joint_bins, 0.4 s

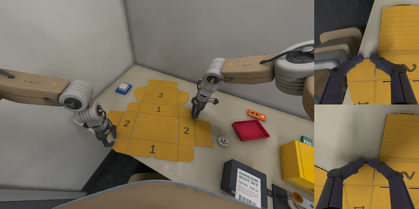R joints 94 13 -128 70 -53 16 -23, 466 -206 16, 0 5 -100, -99 12 0, 7, tips 0 -13 145, 0 11 145. L joints 91 31 -118 114 -61 -11 -17, 316 218 16, -1 -5 -100, 99 -12 0, 12, tips 0 15 146, 0 -14 146. Torso joints 513. Base. Head 0 52. Camera 97 1 575, 62 0 -79, 0 -100 0

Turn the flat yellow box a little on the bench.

122 118 131 99 121 141 94 24 128 123 130 128 135 131 124 122 131 147 123 115 171 25 128 128 128 128 128 128 127 128 128 128 128 128
